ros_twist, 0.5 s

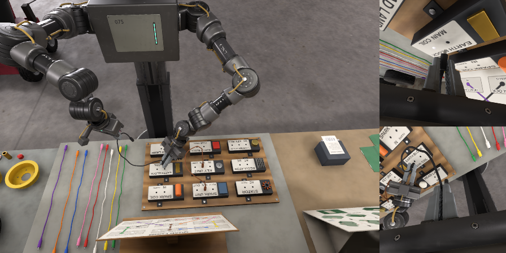R 536 -74 318, -19 18 -96, -40 -91 -9, 3. L 539 83 92, 38 -53 -76, 81 58 0, 11. Base. Camera 1060 174 1032, -61 3 -79, 5 100 0

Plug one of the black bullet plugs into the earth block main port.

right_twist: {linear: {x: 0.052, y: 0.056, z: -0.021}, angular: {x: 0.00, y: 0.30, z: -0.62}}
right_gripper: {position: 0.000}
left_twist: {linear: {x: 0.001, y: 0.000, z: 0.001}, angular: {x: 0.00, y: 0.00, z: 0.00}}
left_gripper: {position: 0.000}
cmd_vel: {linear: {x: 0.000, y: 0.000}, angular: {z: 0.000}}
